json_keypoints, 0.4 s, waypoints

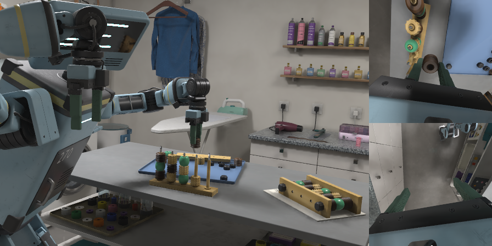R 308 -379 1193, 0 0 -100, 0 100 0, 110. L 478 333 1024, 0 0 -100, 30 95 0, 38. Base. Camera 644 -1252 1338, -13 98 -15, 99 14 4
{"right": {"points": [308.1, -379.4, 1313.3, 307.9, -444.4, 1193.3, 307.9, -314.4, 1193.3]}, "left": {"points": [477.5, 333.0, 1144.3, 486.5, 360.8, 1024.3, 468.9, 305.1, 1024.3]}, "base": [0.0, 0.0, 0.000]}

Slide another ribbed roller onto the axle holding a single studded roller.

{"right": {"points": [307.8, -379.3, 1313.3, 307.6, -444.2, 1193.3, 307.6, -314.2, 1193.4]}, "left": {"points": [492.2, 262.5, 1161.7, 499.3, 283.3, 1041.6, 485.8, 240.7, 1041.8]}, "base": [-0.1, 0.0, 0.000]}
